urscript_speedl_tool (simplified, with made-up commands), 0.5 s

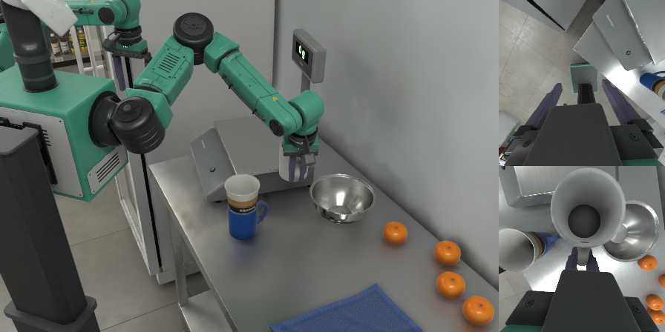R 119 704 943, -1 98 22, 100 0 3, 14. L -314 567 1174, 0 100 0, 95 0 -32, 80. Camera 878, 0 58 82, 100 0 0

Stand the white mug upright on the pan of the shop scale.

right: speedl(in_tool([0.229, -0.015, 0.037, 0.00, 0.00, 0.00]), a=5)
right: rq_move(255)
left: speedl(in_tool([0.000, 0.000, 0.000, 0.00, 0.00, 0.00]), a=5)
left: rq_move(0)
